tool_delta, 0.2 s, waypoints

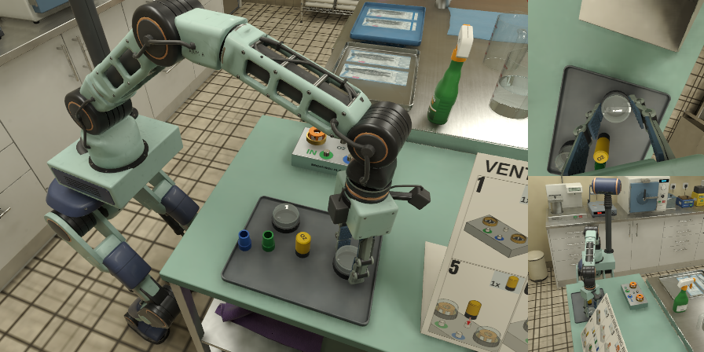R 142 563 366, 0 100 -1, 20 -1 -98, 56. Base. Camera 1452, -2 69 72, 100 3 0

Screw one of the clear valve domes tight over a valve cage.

R500500500500500500498 B500500500
